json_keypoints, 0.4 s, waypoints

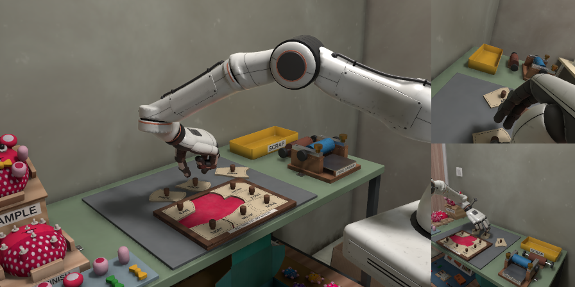R 758 255 873, 34 -9 -94, 7 -99 12, 31, tips 21 40 177, 33 92 178, 9 92 178, -14 57 94, -30 55 85. Camera -414 760 1416, 84 -42 -34, -46 -89 -4
{"arm": {"points": [717.8, 265.2, 985.6, 756.7, 279.7, 870.1, 760.1, 229.5, 876.1], "thumb": [21.3, 40.4, 176.5], "index": [33.4, 92.4, 178.4], "middle": [8.7, 92.4, 177.9], "ring": [-13.9, 57.2, 93.9], "little": [-30.1, 55.3, 84.5]}}

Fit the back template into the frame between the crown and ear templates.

{"arm": {"points": [718.2, 265.1, 974.5, 758.0, 276.5, 859.9, 761.1, 234.5, 864.6], "thumb": [21.3, 44.9, 176.5], "index": [33.4, 86.9, 178.4], "middle": [8.7, 87.9, 177.9], "ring": [-13.9, 57.3, 93.9], "little": [-30.5, 55.6, 84.3]}}
